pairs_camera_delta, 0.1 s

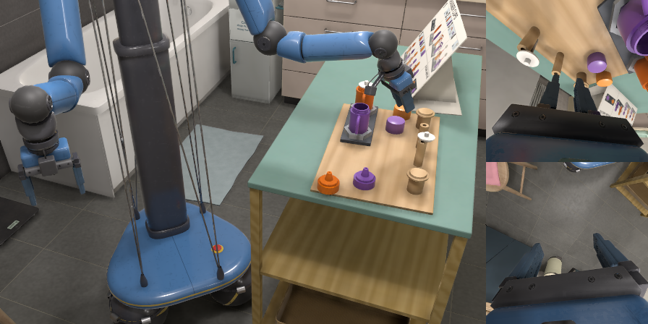R -415 68 1138, 2 81 58, 93 -23 29, 94. L 470 -167 1477, 46 64 62, -35 -52 78, 30. Base. Camera 886, -2 -81 -58

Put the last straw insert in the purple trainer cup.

R: position x=+0 y=+0 z=+0 | L: position x=+18 y=+36 z=-35 rotation rx=+0.5 ry=+3.0 rz=-0.7 | base forward=+0 left=+0 turn_left=+0.0
